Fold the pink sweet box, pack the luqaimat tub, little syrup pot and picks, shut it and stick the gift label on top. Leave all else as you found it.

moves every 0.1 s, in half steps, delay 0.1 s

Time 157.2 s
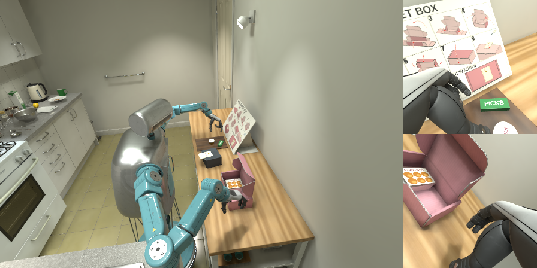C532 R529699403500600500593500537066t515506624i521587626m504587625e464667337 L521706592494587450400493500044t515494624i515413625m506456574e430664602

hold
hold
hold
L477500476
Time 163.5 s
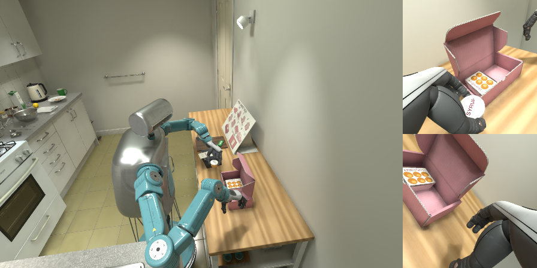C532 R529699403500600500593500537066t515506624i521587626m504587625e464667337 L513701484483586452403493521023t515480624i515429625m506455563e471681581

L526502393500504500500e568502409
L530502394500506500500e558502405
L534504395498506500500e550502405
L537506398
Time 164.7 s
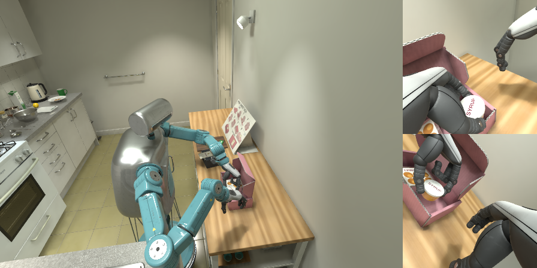C532 R529699403500600500593500537066t515506624i521587626m504587625e463666337 L531704436481587454404493526023t515480624i515429625m506455563e495680532

L505502503
L525518506
L544538506
L536560504e495518497
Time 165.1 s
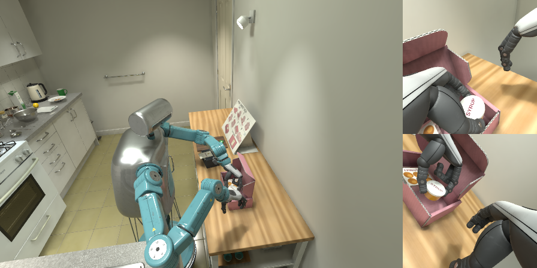C532 R529699403500600500593500537066t515506624i521587626m504587625e463666337 L535706436481586453404493526023t514480624i515429625m506455563e495681532

L518572502
L506568501t501489499
L502558500
L500544500
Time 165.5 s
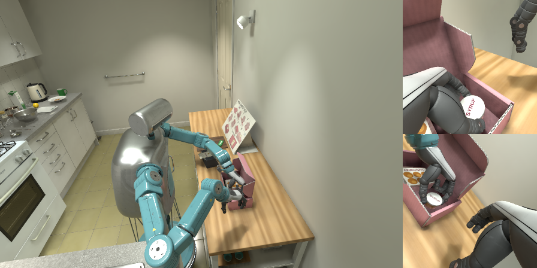C532 R529699403500600500593500537066t515506624i521587626m504587625e463666337 L539720437481586453404493526023t513481624i515429625m506455563e493686531

L500530500
L500514500
L500504500
Lt502488498
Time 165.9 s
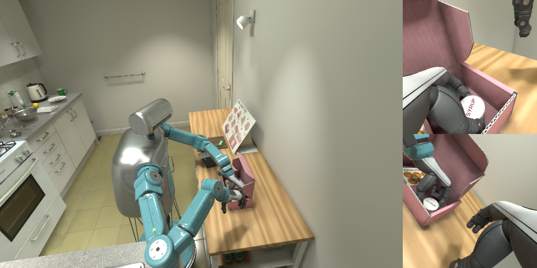C532 R529699403500600500593500537066t515506624i521587626m504587625e463666337 L539726437481586453404493526023t513481624i515429625m506455563e491690531

hold
L500500500500502500500t502491499i501509499
Lt500497500i500503500
Lt499501500i500499500
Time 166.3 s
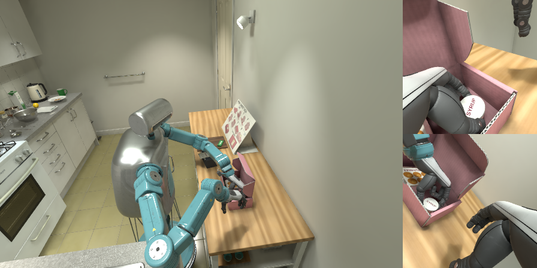C532 R529699403500600500593500537066t515506624i521587626m504587625e463666337 L539726437481586453404493527024t515481624i515429625m506455563e491690531

Lt499501500
Lt499502500i500498500
Lt500502500i500498500
Lt500505500i500493500m500500502
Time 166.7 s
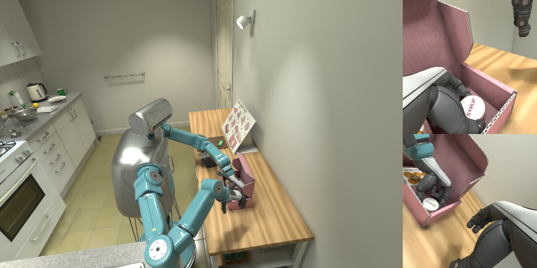C532 R529699403500600500593500537066t515506624i521587626m504587625e463666337 L539726437481586453404493527027t514483624i515427625m506455563e491690531

Lt501506500i500493500m500501506
Lt501503500m500500506
Lt501501500m500500506
Li500499500m500500505
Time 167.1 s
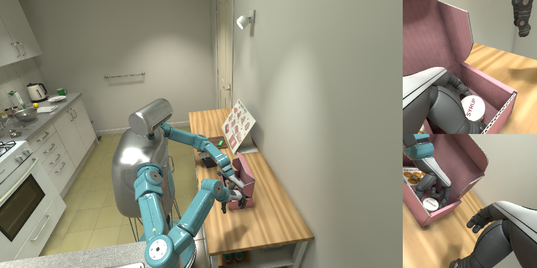C532 R529699403500600500593500537066t515506624i521587626m504587625e463666337 L539726437481586453404493527035t514488624i515420625m506456569e491690531

Lm500501504
L500494500m500501503
L500474500m500500502
L500452500
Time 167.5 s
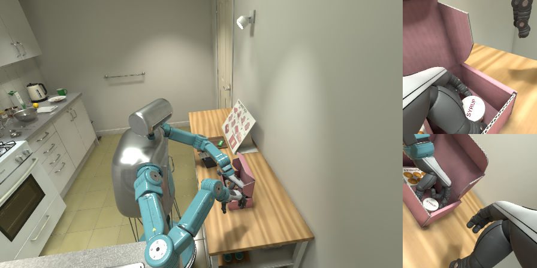C532 R529699403500600500593500537066t515506624i521587626m504587625e463666337 L539725437480586453404493527035t514488624i515419625m506457574e491690531

L498434500
L492424500e516458504
L470424497
L452434495
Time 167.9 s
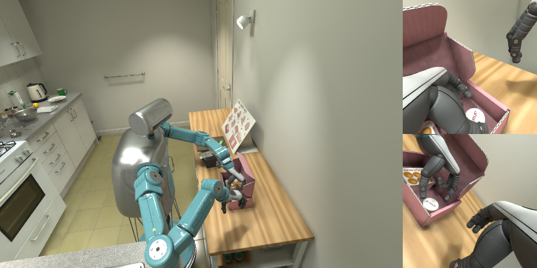C532 R529699403500600500593500537066t515506624i521587626m504587625e463666337 L537710437481586453404493527035t515488624i515419625m506456574e494684532

L464462496
hold
L500500500
hold
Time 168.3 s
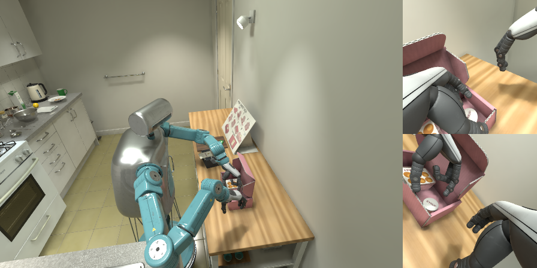C532 R529699403500600500593500537066t515506624i521587626m504587625e463666337 L531704436481586453404493527035t515488624i515419625m506456574e495680533

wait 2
L477496538t501499500i500501500
L454492578t501490499i501509499m500500499
L450492602t501498500i500502500m500501500
L458494603502500498500t500492499i500507499m500500499e469500600
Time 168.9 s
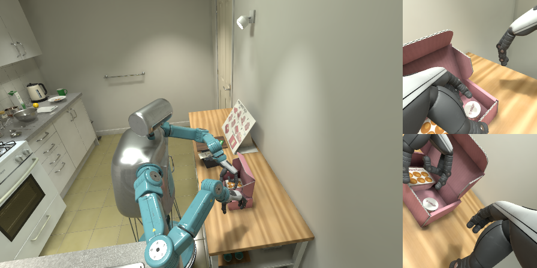C532 R529699403500600500593500537066t515506624i521587626m504587625e463666337 L527703444481586453404493527032t515486624i515421625m506456574e493682541

L466494603t499501500i499498500m500500501e465492601
L472492606505502497500t500501500
L479494610505502495500
L483494611505502495500
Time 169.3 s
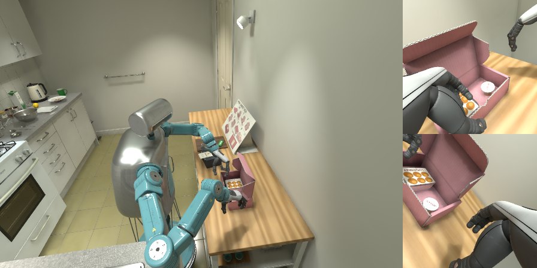C532 R529699403500600500593500537066t515506624i521587626m504587625e463666337 L520701466483587455404495527027t515482624i515424625m506457574e486681562

L486496610505502495500
L490496608505502495500
L494496609505502495500
L496496610505502495500
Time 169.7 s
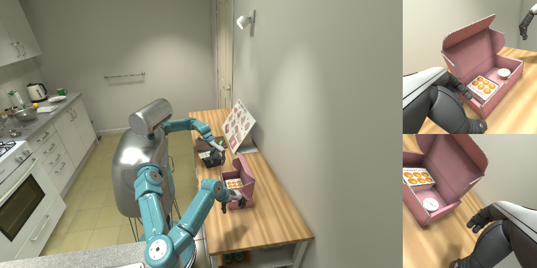C532 R529699403500600500593500537066t515506624i521587626m504587625e463666337 L517700490486590458404498527029t515483624i515423625m506456575e471679581

L498498610505502495500
L502498609505502495500e416466553
L504498610505502495500e421464542
L506500608505502495500e425466534
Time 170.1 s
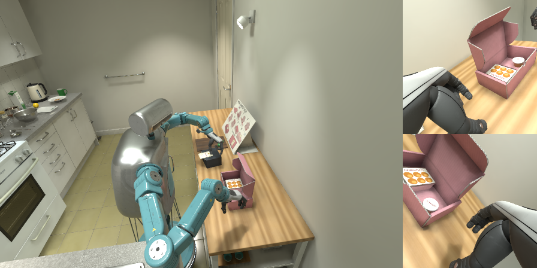C532 R529699403500600500593500537066t515506624i521587626m504587625e463666337 L517700513490591461404501529029t515483624i515423625m506456575e453673595

L508502608503502495500e433472524
L510502609503502495500
L512504609505500495500
L515504608506500493500
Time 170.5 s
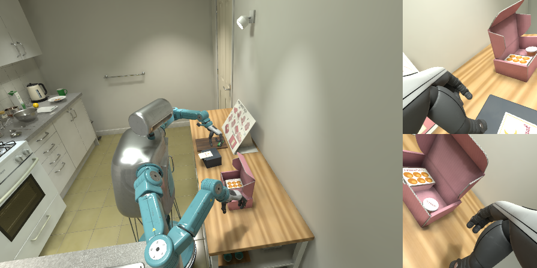C532 R529699403500600500593500537066t515506624i521587626m504587625e463666337 L518700537493593463405505530029t515483624i515423625m506456575e438667601

L517508606506502493500
L519510607508502494500
L521514605508502492500
L526520602508502492500
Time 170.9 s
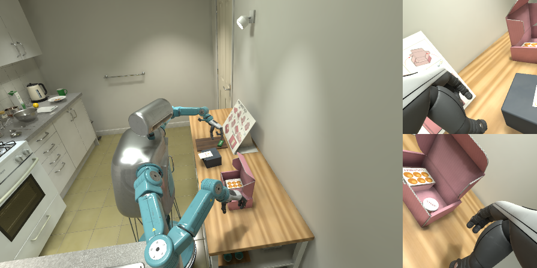C532 R529699403500600500593500537066t515506624i521587626m504587625e463666337 L522701560497594467405508531029t515483624i515423625m506456575e432664602

L535536592506502493500
L540544577506502493500
L527532545
hold
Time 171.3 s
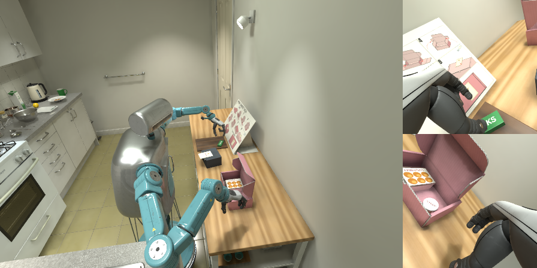C532 R529699403500600500593500537066t515506624i521587626m504587625e463666337 L529708580502596471406512533029t515483624i515423625m506456575e436668601

L500500500
hold
L500506500
L500528500
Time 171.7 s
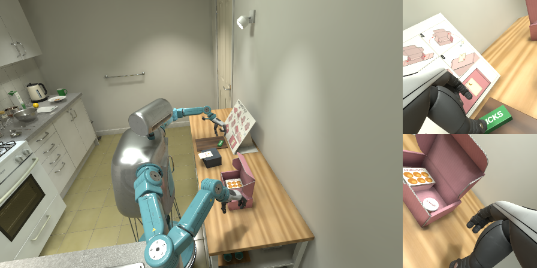C532 R529699403500600500593500537066t515506624i521587626m504587625e463666337 L531709582503596472406512533029t515483624i515423625m506456575e437669601

L500550500
L500558498
L500552498
L500542500
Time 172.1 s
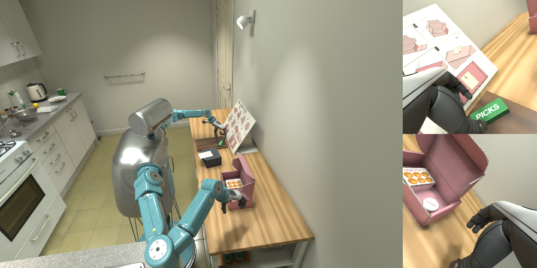C532 R529699403500600500593500537066t515506624i521587626m504587625e463666337 L531718582503596472406512533029t515483624i515423625m506456575e437671600

L500530500
L500516500
L500506500
Le504496501
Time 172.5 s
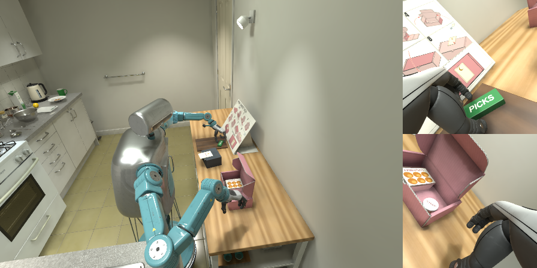C532 R529699403500600500593500537066t515506624i521587626m504587625e463666337 L531724582503596472406512533029t516483624i515423625m506456575e437674600

Lt499501501
hold
Lt499498500i500502500
Lt499495500i500504500
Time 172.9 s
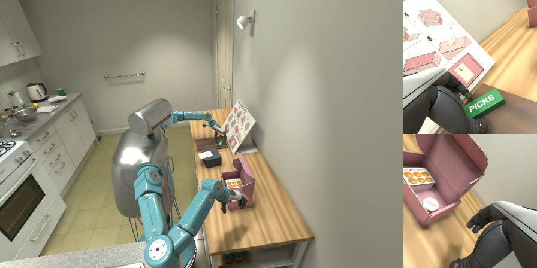C532 R529699403500600500593500537066t515506624i521587626m504587625e463666337 L531724582503596472406512533029t516483625i515423625m506456575e437673600

hold
Li500504500
Lt499495500i500504501
Li500504501
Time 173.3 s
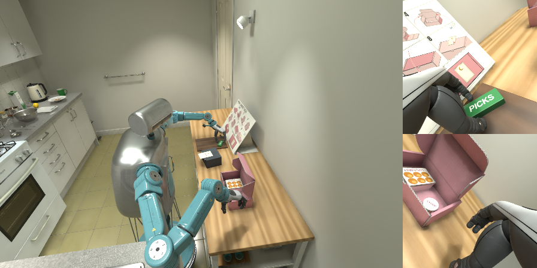C532 R529699403500600500593500537066t515506624i521587626m504587625e463666337 L531724582502596472406512533024t516481625i515427625m506456575e437673600

Lt499495500i500505500
Lt499495500i500507500
Lt499494500i500507500
Lt499494500i500506500
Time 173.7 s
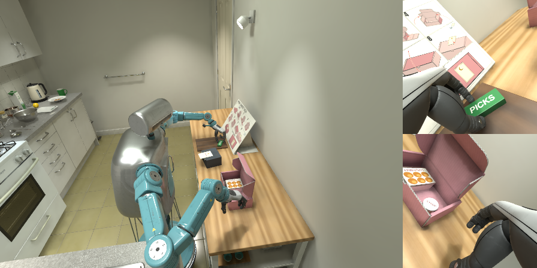C532 R529699403500600500593500537066t515506624i521587626m504587625e463666337 L531724582502596472406512533017t516477625i515433626m506456575e437673600

Lt499497499i500503499m500500499
Lt500494498i501507498m500500498
Lt500490497i502511496m500500497
Lt500488497i502512496m500500497
Li501511497m500500497
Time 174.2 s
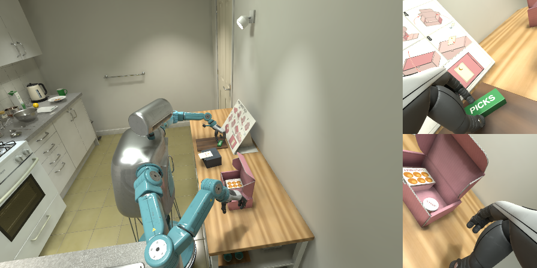C532 R529699403500600500593500537066t515506624i521587626m504587625e463666337 L531724582503596472406512533015t516476624i515436625m506456573e437673600

Lm500500497
Lm500500497
Lm500500497
hold
L500500500i502511497m500500497
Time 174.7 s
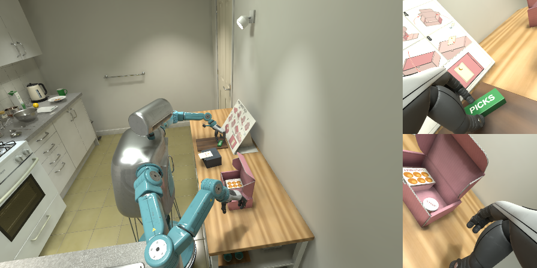C532 R529699403500600500593500537066t515506624i521587626m504587625e463666337 L531725582503596472406512533014t516475624i515435625m506456568e437673600

L500490500
L500474500m500500497
L500454500t500492499i501508498m500500497
L495444495t500495500i500505499m500499498
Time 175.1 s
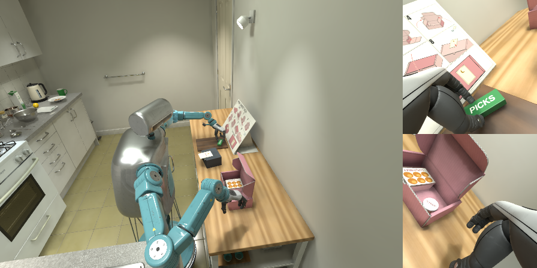C532 R529699403500600500593500537066t515506624i521587626m504587625e463666337 L531721582503596472406512533014t515475624i515435625m507456565e437672600

L480440469500498500500m500500501
L467444439500494500500t501494499
L466454414500492498500m500500502
L473470402502490498500t501493498i501507498
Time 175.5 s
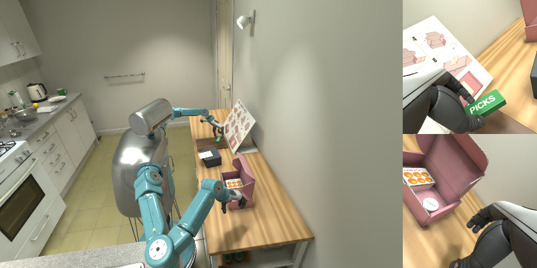C532 R529699403500600500593500537066t515506624i521587626m504587625e463666337 L526709573504596472405512530015t515476625i515435626m507456565e432666602

L478480397502490500500t501492498i501508498
L483484394500490500500t501491498i502509498m500499499
L487488393498490500500t501490498i502510498m500499498
L489490393498490500500t501489498i502511497
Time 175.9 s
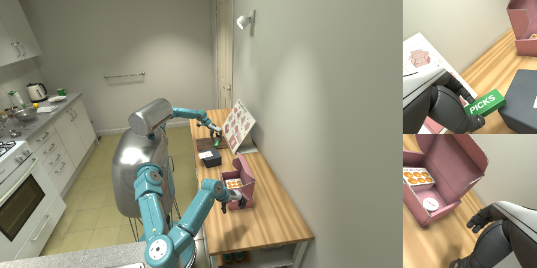C532 R529699403500600500593500537066t515506624i521587626m504587625e463666337 L522705551506596474404512523015t516475624i515435626m507455565e430664602

L493492394500492500500e556526488
L496494392500492500500m500500499e572532479
L498496391500492500500i501510497e587540468
L500498391500492500500e596544456
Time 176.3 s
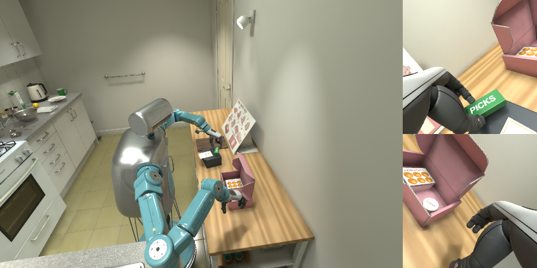C532 R529699403500600500593500537066t515506624i521587626m504587625e463666337 L520703528508596475402513517015t516476625i516436625m507455563e442670599

L504498392500492498500e603542443
L506498393500492498500e604538429
L508500393500492498500e603532417
L512502394502492500500
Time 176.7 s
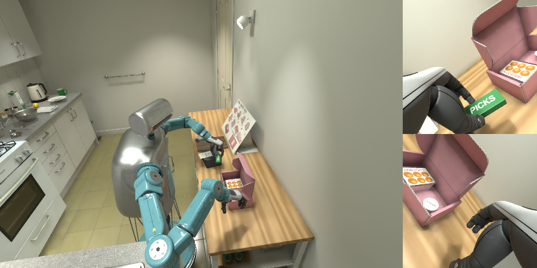C532 R529699403500600500593500537066t515506624i521587626m504587625e464667337 L521703505511597476402514512015t516476625i515436625m507455563e463679587

L514502392502492500500
L518502393500492498500t501490498i501508498
L522504394500494498500t502491498i501507498
L526504395500494500500t501492498e555498391
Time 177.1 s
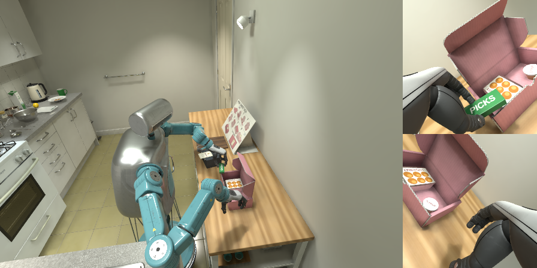C532 R529699403500600500593500537066t515506624i521587626m504587625e464667337 L524703482512597478401514506015t516476625i515436625m507455563e482684566

L532504396500496500500t501491498e546492396
L539506400500498498500t500490498i501509498e535492401
L546508404i501510498e525492405
L550508415t501489497e517490416
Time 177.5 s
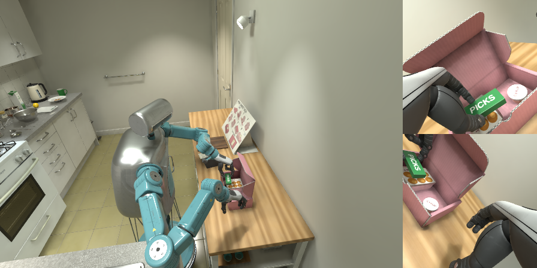C532 R529699403500600500593500537066t515506624i521587626m504587625e464667337 L532704460513597479401514503015t516475624i515435625m507455563e492683543

L534504448i502511497
L512502482t501489498
Lt500491498i501510497
L500500502t500494499i500506498
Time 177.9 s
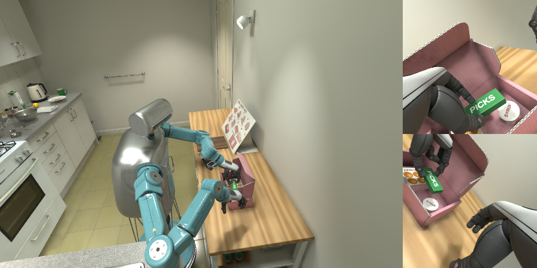C532 R529699403500600500593500537066t515506624i521587626m504587625e463667337 L537705451513597479401514503015t516475624i515436626m507455563e495682532

L502500500498498500500t500495499i500505499m500501502
L515504499498484500500m500501503
L527508500498472502500
L528516496496466501500m500500502e504490466
